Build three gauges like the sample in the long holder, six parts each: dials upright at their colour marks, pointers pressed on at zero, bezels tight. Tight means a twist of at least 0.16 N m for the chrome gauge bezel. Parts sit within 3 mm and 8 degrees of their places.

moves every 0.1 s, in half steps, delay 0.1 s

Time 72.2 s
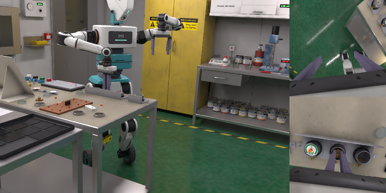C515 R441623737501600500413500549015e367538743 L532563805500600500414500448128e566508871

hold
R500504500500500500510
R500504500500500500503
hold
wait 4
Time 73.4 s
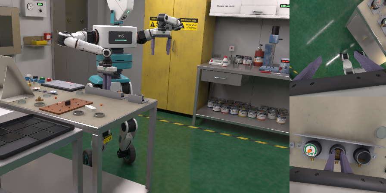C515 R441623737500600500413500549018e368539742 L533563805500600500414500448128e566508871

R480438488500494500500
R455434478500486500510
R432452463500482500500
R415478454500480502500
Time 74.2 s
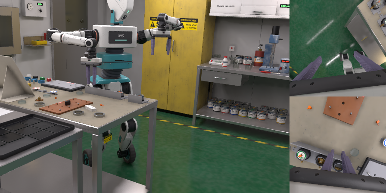C515 R414609723500600500404500528028e347535753 L532563805500600500414500448128e566507871

R406500448500480500500
R406500450500480502500
R407500450500480502500
R407500450498480502500
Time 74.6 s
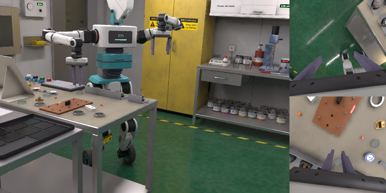C515 R393608711501600501401501513028e338536760 L532564805500600500414500448128e566507871

R406500450498480502500
R406500448500480502500
R408500448500480502500
R407502450498480502500
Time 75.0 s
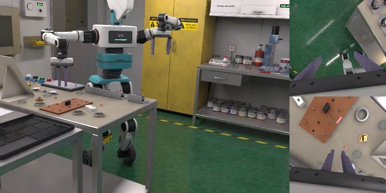C515 R373608700500600501400500498028e334536764 L532563805500600500414500448128e566507871

R406502450498480502500
R408506448500480502500
R415522452500480502500
R426538460498482502500e522502478 Le500502500
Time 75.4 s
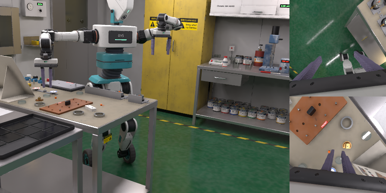C515 R352610689500600501401501483028e335537763 L532563805500600500414500448128e566507871

R454546475498486502500
R484542489498492502500
R499528496
R500512498
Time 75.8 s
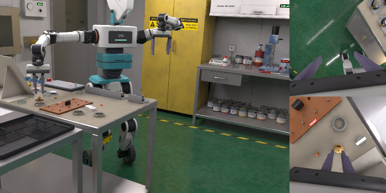C515 R344619685500600501403500475028e339538759 L532563805500600500414500448128e566507871

hold
hold
hold
R500510500
R500520498
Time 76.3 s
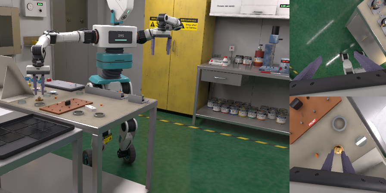C515 R344620685500600500403500475028e339538759 L533563805500600500414500448128e566507871

R498524498
R498524498500502500500
R500516500
R500508500
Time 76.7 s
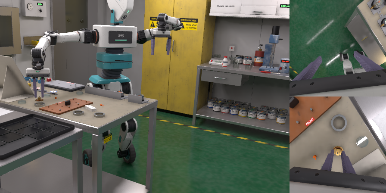C515 R344624684500600500403500475028e341540758 L532563805500600500414500448128e566507871

hold
hold
R500500500500500500472
hold
hold
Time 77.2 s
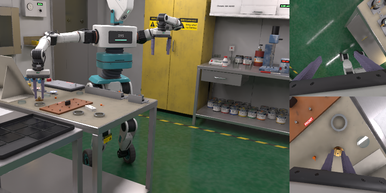C515 R344625684500600500403500476028e341540757 L533563805500600500414500448128e566507871

hold
hold
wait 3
R500476500
R502450500
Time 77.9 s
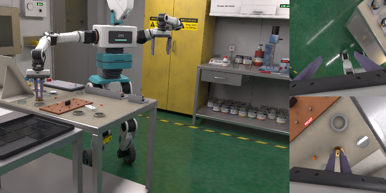C515 R344625684500600500403500476015e341540757 L533563805500600500414500448128e566507871

R509426506500504500500
R519414516500510500500
R544430539500516500500
R568460559502520498500
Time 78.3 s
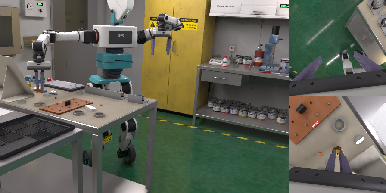C515 R346611686500600500402499480015e337537761 L533564805500600500414500448128e566507871

R581484570502522498500
R584496573502522498500
R584500573502522498500
R586502573502524498500
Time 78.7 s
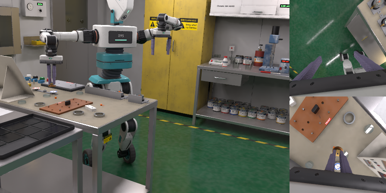C515 R360605698499600499400499493015e330537768 L532563805500600500414500448128e566507871

R586502575502524498500
R586502575502522498500
R584502573502522498500
R586502573502522498500
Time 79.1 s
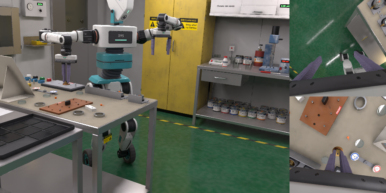C515 R378605714499600499401499511015e329537770 L533563805500600500414500448128e566507871

R586502575502522498500
R584502573502522498500e524490472 Le500500500
R584502573502522498500
R584502573502522498500
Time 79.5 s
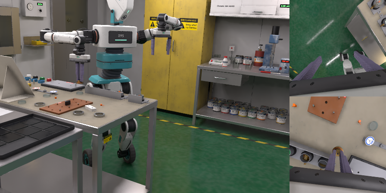C515 R399605732499600500404499529015e332536766 L532563805500600500414500448128e566507871

R582514572502522498500
R575524565502522498500
R551536544502518498500
R523542520500510498500
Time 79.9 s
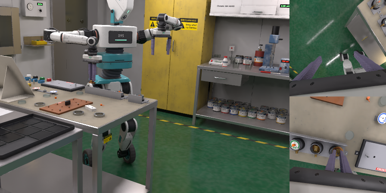C515 R416608747499600500411499545015e342535756 L533563805500600500414500448128e566507871

R507530505500504498500
R502512500500502500500
hold
hold
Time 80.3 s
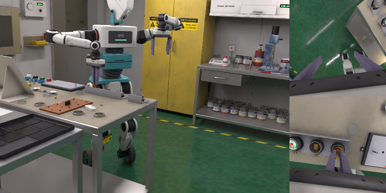C515 R419614749500600500413500549015e345536754 L532563805500600500414500448128e566507871

hold
R498506500
R498514500
R500518500
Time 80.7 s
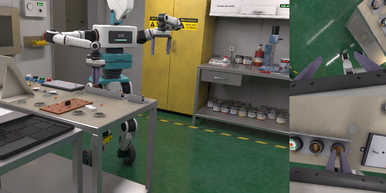C515 R419615749499600500413499549015e345537754 L533563805500600500414500448128e566507871

R500516498
R500518498
R500522500
R500524502
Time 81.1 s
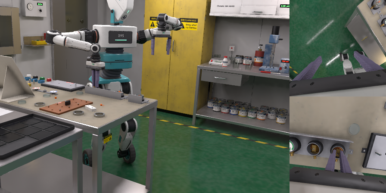C515 R419619749499600500413499549015e346538754 L533563805500600500414500448128e566507871

R500520500
R500512500
R500506500
hold
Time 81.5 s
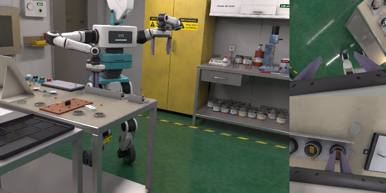C515 R419623749499600500413499549015e346539753 L533563805500600500414500448128e566507871

hold
R500502500500500498510
R500502500500500498503
hold
hold
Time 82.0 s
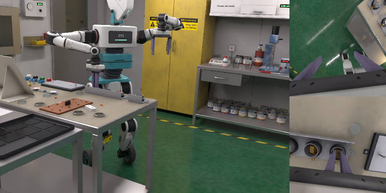C515 R419623749500600500413500549022e346539754 L532563805500600500414500448128e566507871

hold
hold
hold
R500480500e502486498
R496458499500498500500
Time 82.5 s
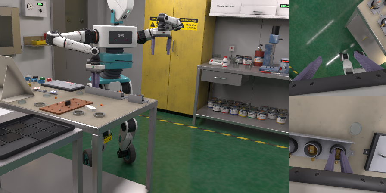C515 R419623749500600500413500549018e346539754 L532563805500600500414500448128e566507871

R479440492500486500500
R454434483500474502540
R429452477500468502540
R412478471500464500540
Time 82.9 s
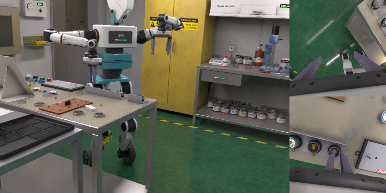C515 R412610747500600500407500537018e340536758 L533564805500600500414500448128e566507871

R403494466500464500540
R401498465500464502540
R401500465500464502527
R401500465500464502500
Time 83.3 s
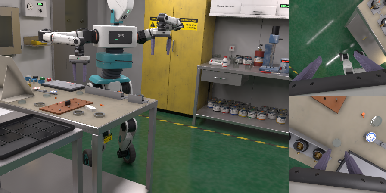C515 R394608740500600500401500514054e326537774 L532563805500600500414500448128e566507871

R401500465500464502500
R401502465500464502500e478512551
R402506468500464502500e482514543
R406512468500464502500
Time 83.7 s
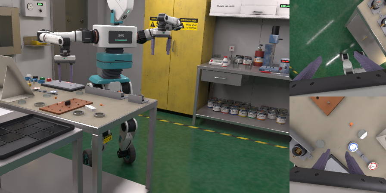C515 R372609733500600500401500487059e319539787 L533564805500600500414500448128e566507871

R420530471500466502500
R439548479498470502500
R466550488498480502500
R489542496
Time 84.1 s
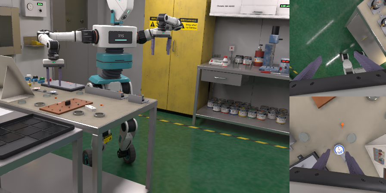C515 R353616727500600500408500461059e318540792 L532563805500600500414500448128e566508871

R500524500500498500500
R502510500
hold
hold
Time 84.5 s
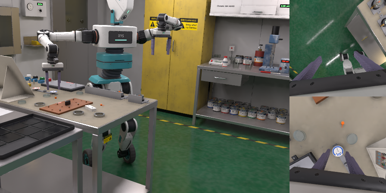C515 R353621726500600500409500459059e318539791 L533563805500600500414500448128e566507871

hold
R500512498
R500524498
R500520498
R500508498
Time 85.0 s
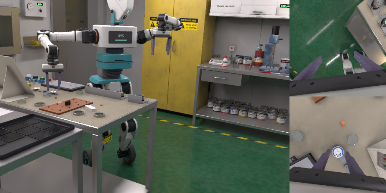C515 R353623726500600500409500460059e318539790 L533563805500600500414500448128e566507871

hold
hold
R500500500500500500479
hold
hold
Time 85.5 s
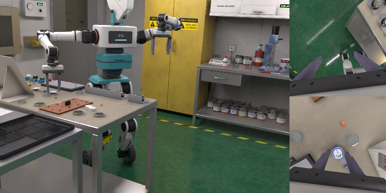C515 R353625726500600500409500460059e318539790 L532563805500600500414500448128e566507871

hold
hold
hold
R500500500500500500493
R500500500500500500504
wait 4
R500478500
R502454500500502500500e495506513
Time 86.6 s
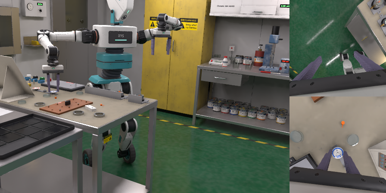C515 R353625726500600500409500460043e318539790 L533563805500600500414500448128e566507871

R511438504500512500500e496508511
R525436509500524500500e500504502
R544450516502532500500e501500494
R561470521502536500500e505496483
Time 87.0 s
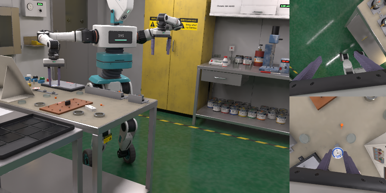C515 R356613727500600500405500468043e318540792 L532563805500600500414500448128e566507871

R569486523500538500500e508498479
R571496525500538500500
R573500526500538498500
R573500526500538498500
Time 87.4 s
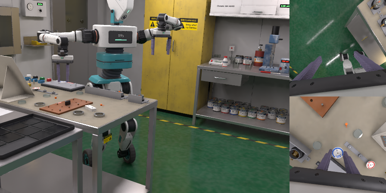C515 R368608731499600499400499493043e319540787 L533563805500600500414500448128e566507871

R573500526500538498500
R573500526502538498500
R571500525502538498500
R571500525500538498500
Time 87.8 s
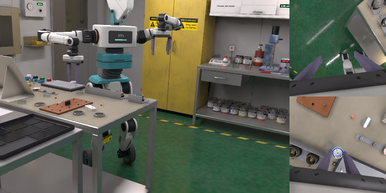C515 R384608737500600500402500521043e323538779 L533564805500600500414500448128e566507871

R573500526500538498500
R573500526500538500500
R573502526500538500500
R573506526500538498500
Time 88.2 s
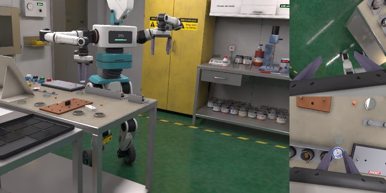C515 R402608743500600500414500551043e331537767 L532563805500600500414500448128e566507871

R569514525500538498500e552490451 Le500500500
R561524521500536498500
R541532512500528498500
R517536507502518498500
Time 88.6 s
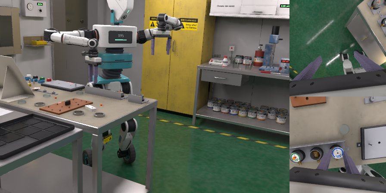C515 R417611748500600499432500573043e342535756 L533563805500600500414500448128e566507871

R504524503500508498500
hold
hold
R500500498
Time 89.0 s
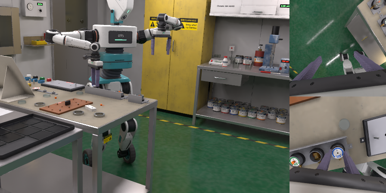C515 R419617749501600500438500579043e345537754 L532563805500600500414500448128e566507871

hold
R500500500
hold
R500506500500500502500
R498512498
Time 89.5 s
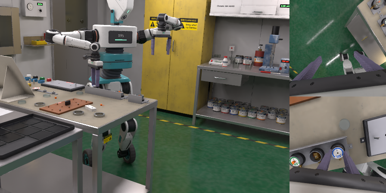C515 R419617749501600500438500578043e345537754 L533563805500600500414500448128e566507871

R498516500
R498514500
R500510500
R500506500
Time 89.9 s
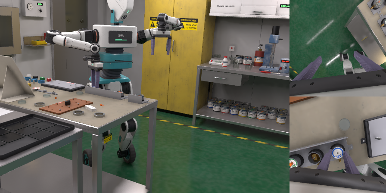C515 R419619749500600500438500578043e345537754 L533564805500600500414500448128e566507871

hold
hold
R500502498
R502500498
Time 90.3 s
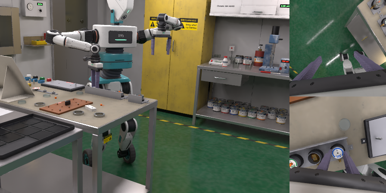C515 R419620749500600500438500578044e345538754 L533564805500600500414500448128e566507871

R502502498
R500504500
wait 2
R498498500
R498492500
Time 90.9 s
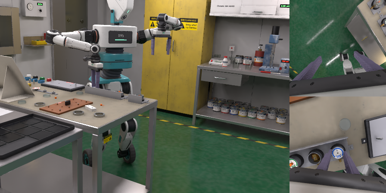C515 R419620749500600500438500578043e346538754 L533563805500600500414500448128e566507871

R500486500
R500486500
R500490500
R500494502
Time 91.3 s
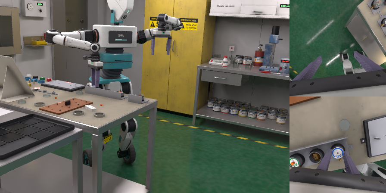C515 R419618749500600500438500579044e345537754 L533563805500600500414500448128e566507871

hold
hold
hold
R500504500503500496500
R500508500503500494500
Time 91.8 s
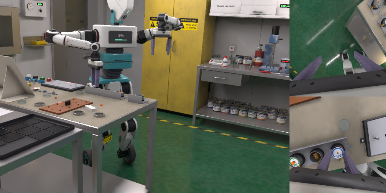C515 R419617749500600500438500579044e345537754 L533563805500600500414500448128e566507871

R500512500503500494500
R500516500
R500512498
R500506498
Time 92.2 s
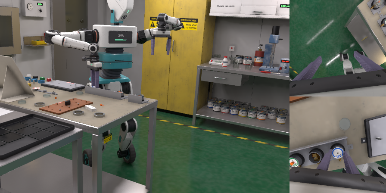C515 R419619749503600502438500579044e343538755 L532563805500600500414500448128e566507871

hold
hold
R500504500500500500510
R500504500500500500508
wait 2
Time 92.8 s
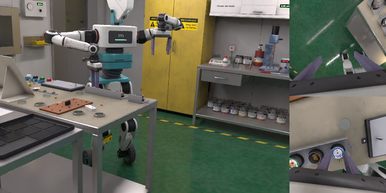C515 R419620749503600502438500579044e343538755 L533563805500600500414500448128e566507871

hold
hold
hold
hold
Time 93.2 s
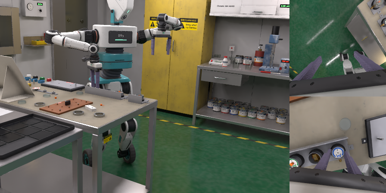C515 R419620749503600502438500579051e344538755 L533564805500600500414500448128e566507871

R500490502497500504500
R500480502497500506462
R502482500497500504500
hold
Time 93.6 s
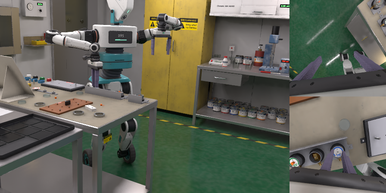C515 R419617749500600500438500579020e344537754 L533564805500600500414500448128e566507871

hold
R498502500
R500508500
R500514500
R500512500
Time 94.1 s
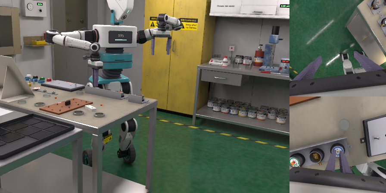C515 R419618749500600500438500579013e345537754 L532563805500600500414500448128e566507871

R500508500
R500508500
R500508500
R500508500
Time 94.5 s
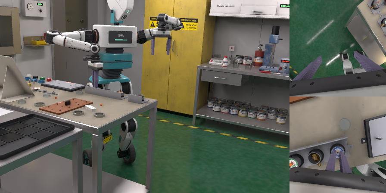C515 R419619749500600500438500579013e345538754 L532563805500600500414500448128e566507871

R500508500
hold
hold
R500492500
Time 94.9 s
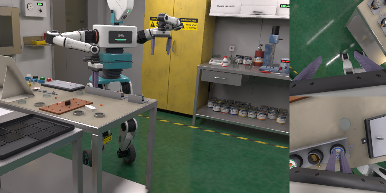C515 R419621749500600500438500579013e345538754 L532563805500600500414500448128e566507871

R500480500
R498468498500494500500
R495464495500488500500e493482505 Le500500500
R483462485500478500500
